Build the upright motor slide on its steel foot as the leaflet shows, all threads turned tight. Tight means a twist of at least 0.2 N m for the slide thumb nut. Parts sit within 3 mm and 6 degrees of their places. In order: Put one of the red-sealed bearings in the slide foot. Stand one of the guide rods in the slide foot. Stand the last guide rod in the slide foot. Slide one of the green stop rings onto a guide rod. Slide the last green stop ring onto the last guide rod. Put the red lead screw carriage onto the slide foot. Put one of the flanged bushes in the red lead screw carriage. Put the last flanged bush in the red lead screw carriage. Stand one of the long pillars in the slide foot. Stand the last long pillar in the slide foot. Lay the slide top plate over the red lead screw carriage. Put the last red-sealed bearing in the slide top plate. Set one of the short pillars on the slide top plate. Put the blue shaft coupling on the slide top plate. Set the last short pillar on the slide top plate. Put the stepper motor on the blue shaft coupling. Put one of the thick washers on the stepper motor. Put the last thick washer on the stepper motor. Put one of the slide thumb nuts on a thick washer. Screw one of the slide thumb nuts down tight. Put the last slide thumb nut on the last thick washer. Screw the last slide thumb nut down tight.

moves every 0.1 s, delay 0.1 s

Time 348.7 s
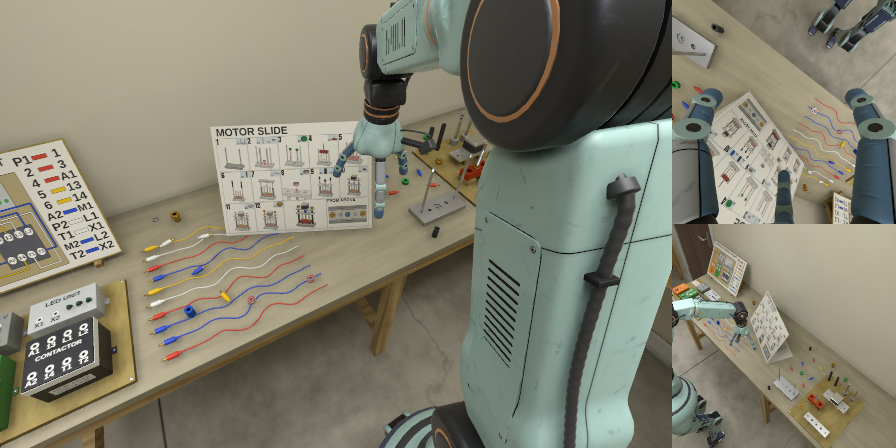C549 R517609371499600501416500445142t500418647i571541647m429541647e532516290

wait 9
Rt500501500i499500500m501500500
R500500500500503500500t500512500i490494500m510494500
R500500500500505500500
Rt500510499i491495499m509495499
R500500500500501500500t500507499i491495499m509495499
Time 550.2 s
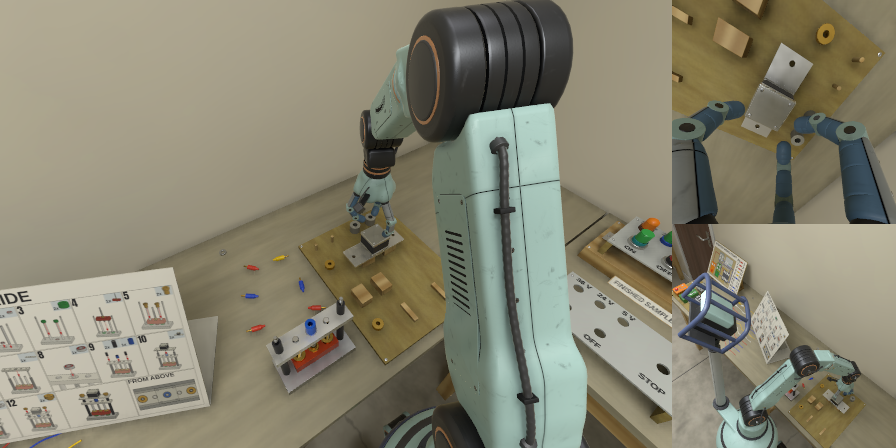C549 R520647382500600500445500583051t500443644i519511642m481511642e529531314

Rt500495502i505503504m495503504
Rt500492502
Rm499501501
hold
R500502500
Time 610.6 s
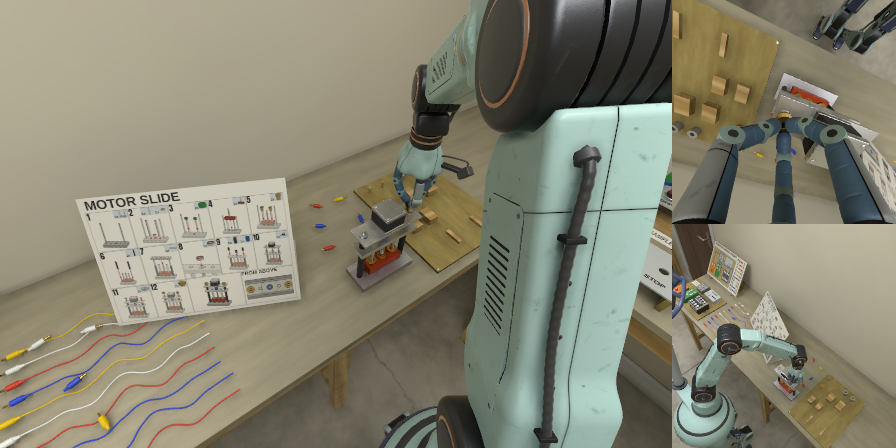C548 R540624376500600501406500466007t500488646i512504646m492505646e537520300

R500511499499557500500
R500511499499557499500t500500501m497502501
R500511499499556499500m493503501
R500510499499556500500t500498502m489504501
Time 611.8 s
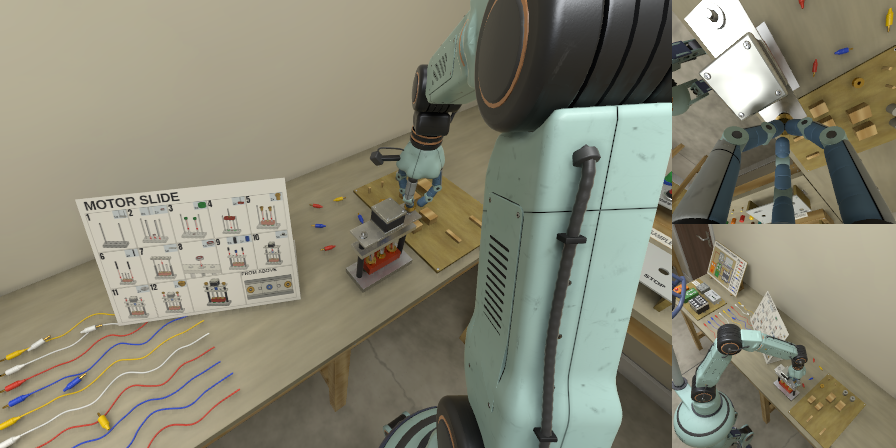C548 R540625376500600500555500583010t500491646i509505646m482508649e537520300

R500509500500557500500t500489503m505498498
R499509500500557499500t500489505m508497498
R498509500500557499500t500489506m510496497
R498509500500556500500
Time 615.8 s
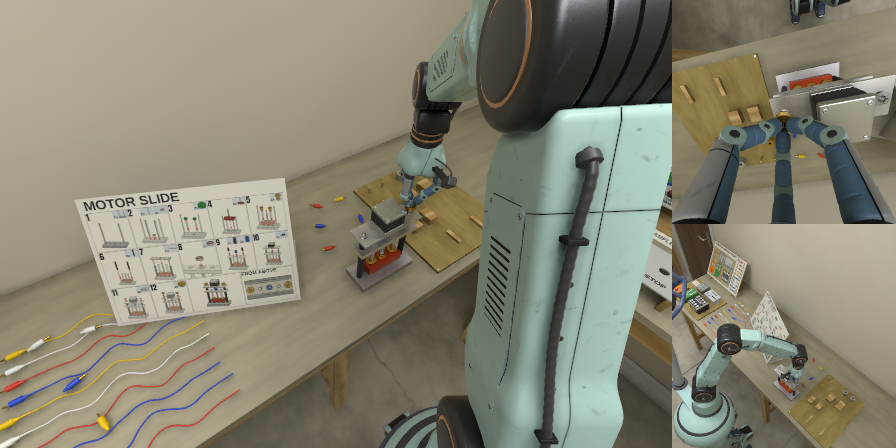C549 R540624376500600500400500504006t500488647i511505647m491504646e537520299

R500500499500445500500
R500500499499445500500
R500500500499445500500
R500502501500449501500
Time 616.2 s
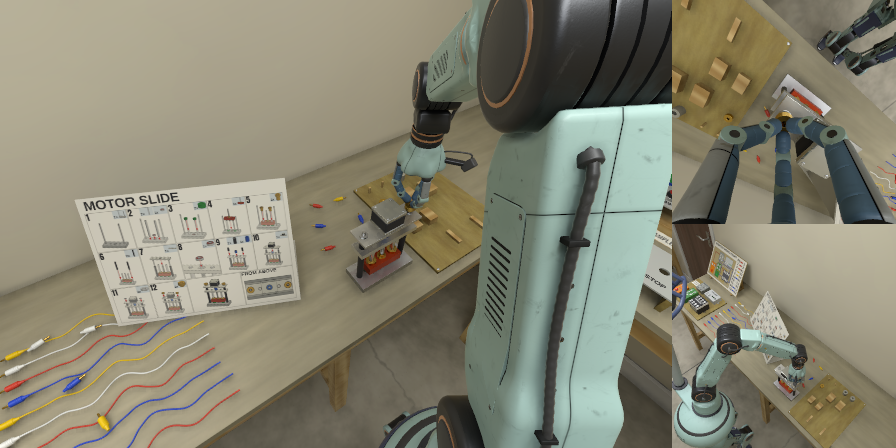C549 R540623375500600500431500428006t500488647i511505647m491504646e537520299

R500507500500468501500
R500512499500492500500
R500510500500521500500
R500510501500544500500
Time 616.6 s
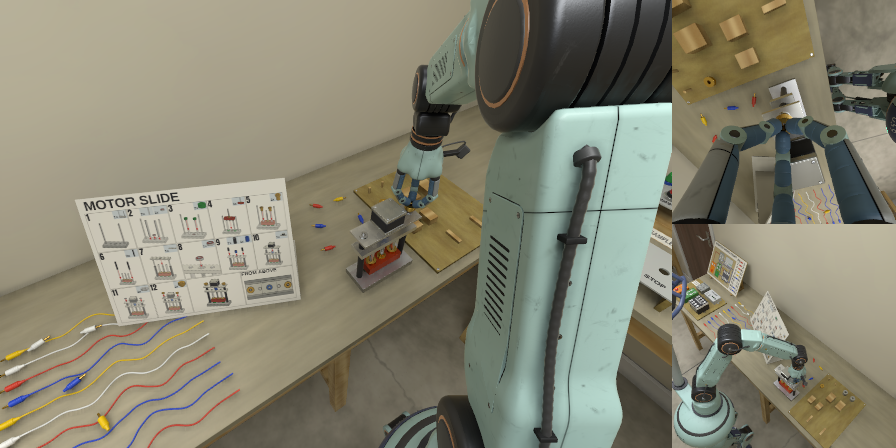C548 R540625376500600500471500404006t500488647i511505646m491503645e537520300

R500510501500555500500
R500510501500557500500
R500510501500557500500
R500510500499557499500t500501500
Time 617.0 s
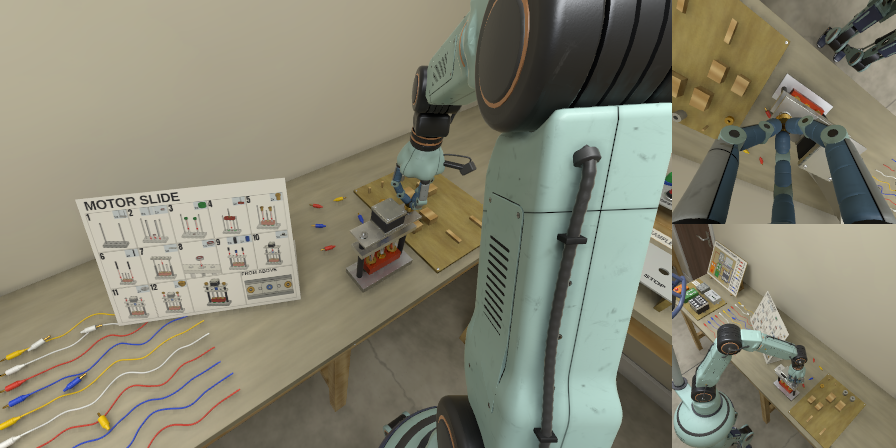C548 R540625376500600501415500447006t500488647i511504645m491503645e537520300

R500510500499557499500
R500510500500557500500
R500509500500556500500
R500509500500556500500
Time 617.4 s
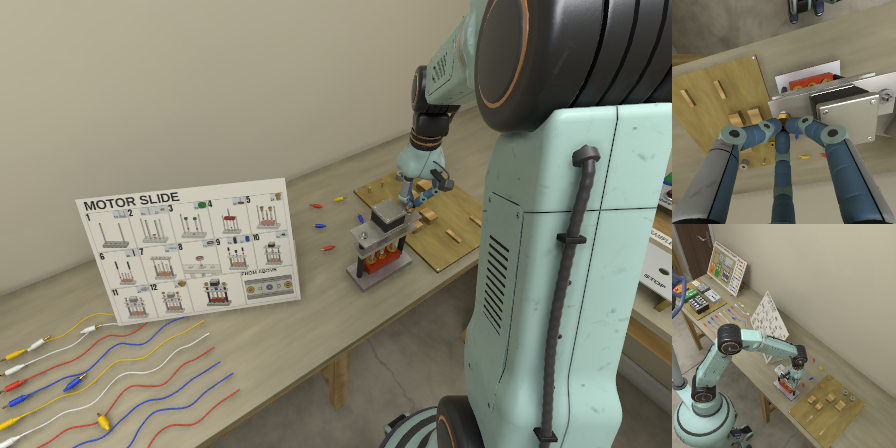C548 R540625376500600500404500528006t500488647i511504645m491503645e537520300

R500509500500556500500
R500509500500557500500
R499509500499557500500
R499509500499557500500
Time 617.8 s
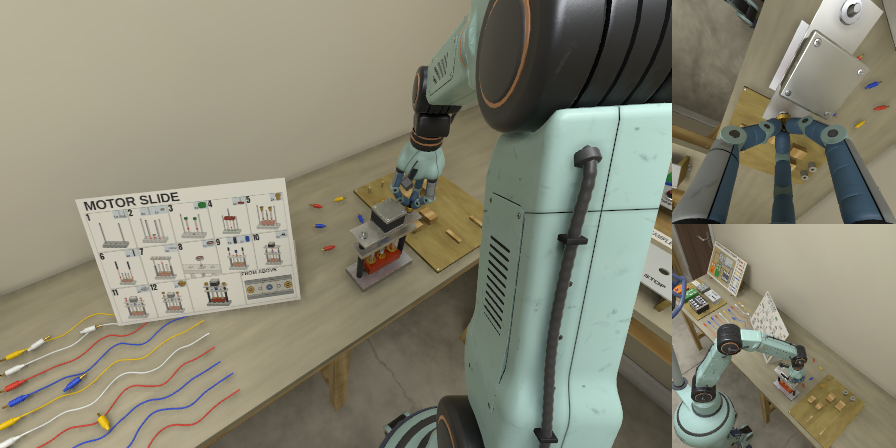C548 R540625376500600501456499590006t500488647i511505645m491503645e537520300

R499509500500557499500
R499509500500557499500
R500509501500557500500
R500509501499557500500
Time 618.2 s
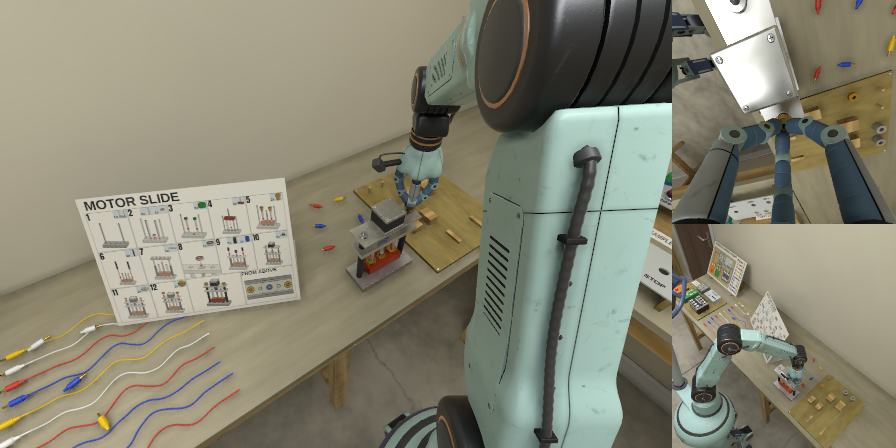C548 R540625376500600501537499593006t500488647i511505645m491503645e537520300

R499509501499557500500
R499509500500557500500
R499509500500556500500
R499509501500556500500t500500499
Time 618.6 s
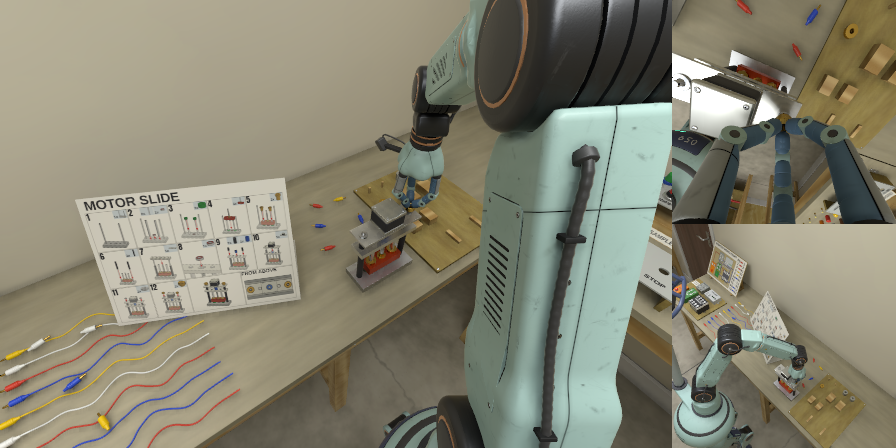C548 R540625376500600500594500534006t500488647i511505645m491503645e537520300

R500509501500557500500
R500509501499556500500
R499509501499557500500
R499509501500557500500
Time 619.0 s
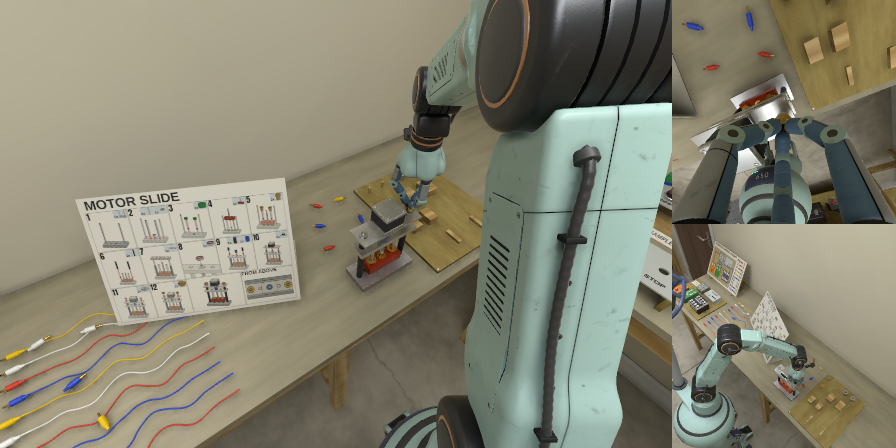C548 R541625376500600500589500454006t500488646i510504645m491503645e537520300

R499509500500557499500
R499508500500552500500t500501501
R499508501500533500500
R499508501500513500500t500502502
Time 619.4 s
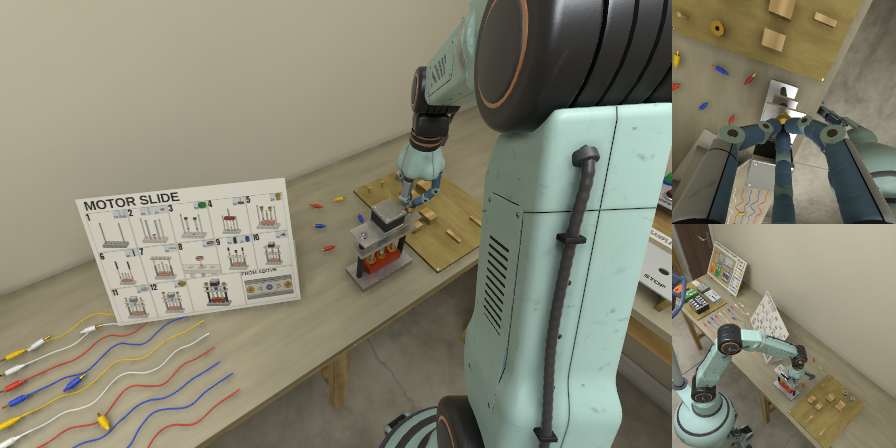C548 R540625376500600500528500404006t500488646i511504645m492504645e537520300

hold
R500509500
R500508499t500498500
R500502499
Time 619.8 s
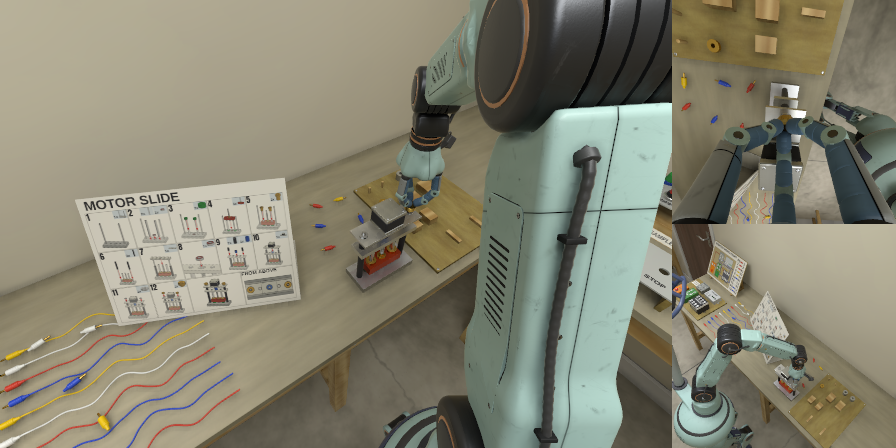C548 R540625376500600501518501402004t500490647i511505646m492504646e537520300

R500497499499497500500
R500496500499478500500t500498499
R500497500499457501500t500499499
R500499500499447501500t500500499
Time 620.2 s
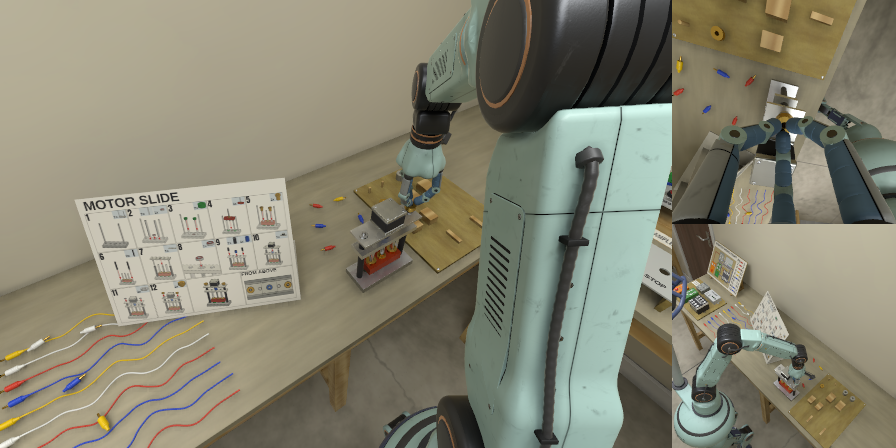C549 R540624376500600500540500408006t500488647i511505646m492504646e537520299

R500500500500445501500t500501500
R500500500500445500500
R500500500500445500500
R500500500500445501500
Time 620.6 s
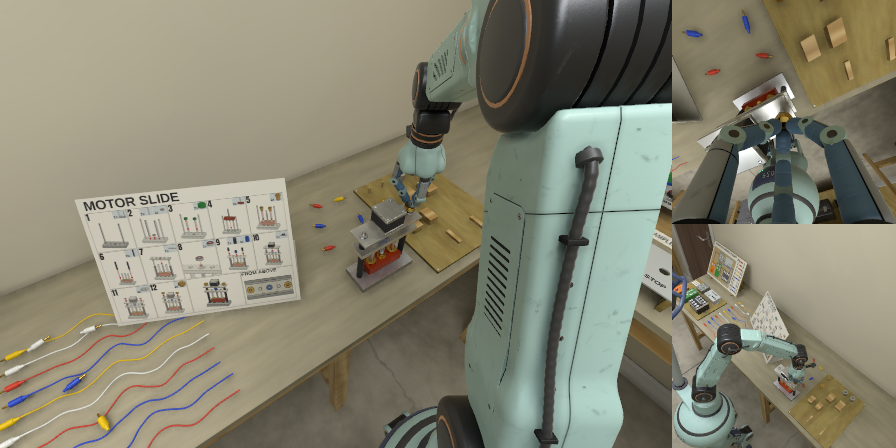C549 R540624376500600500594500467006t500488646i511505646m492504646e537520299

R500501500500444501500
R500501500500445500500
R500500500500445500500
R500500500499445500500
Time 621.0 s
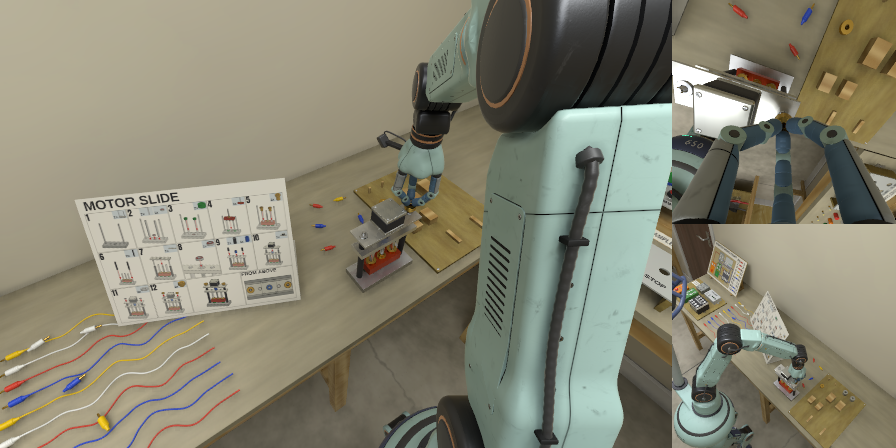C549 R540624376500600500588500548006t500488646i511505646m492504646e537520299

R500500500499445500500
R500501500500444501500
R500500500500445501500
R500500499499445500500
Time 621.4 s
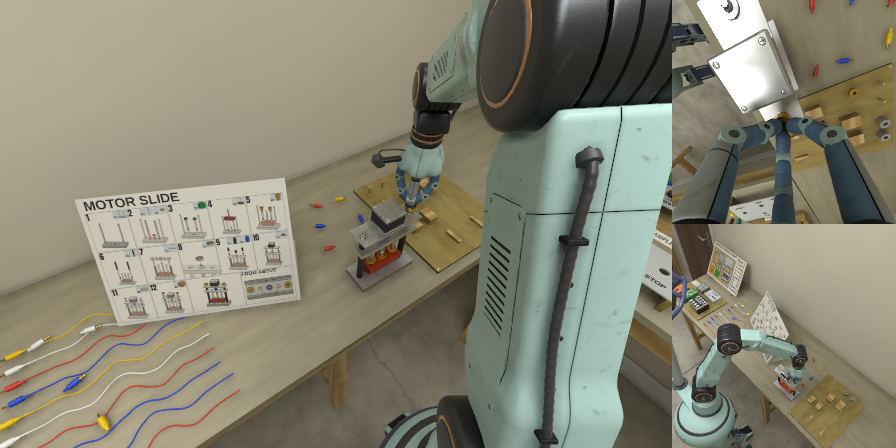C549 R540624376500600500523500597006t500488646i511505646m492504646e537520299

R500500500499445500500
R500500500500444500500
R500500500500445501500
R500500500500445501500
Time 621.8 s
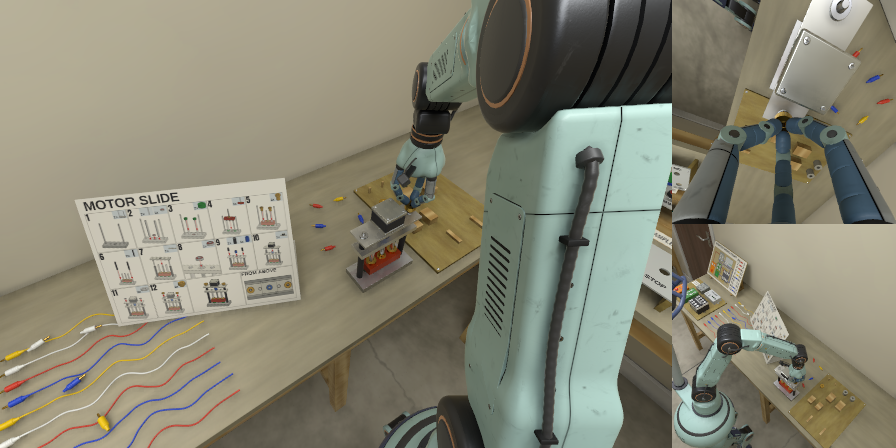C549 R540624375500600500444500583006t500488646i511505646m492504646e537520299

R500501500500444500500
R500501500500444500500
R500500500499445500500
R500500500500445500500
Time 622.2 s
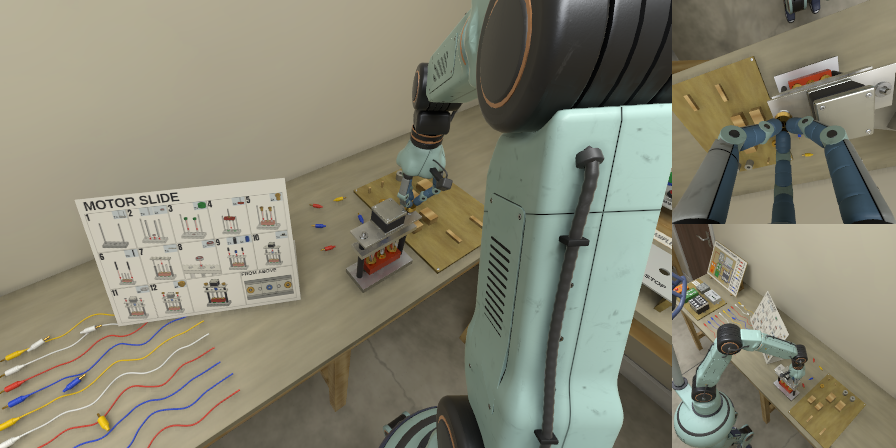C549 R540624376500600500401500514006t500488646i511505646m492504646e537520299

R500500500500445500500
R500500500500445500500
R500500500499445501500
R500500500499446501500
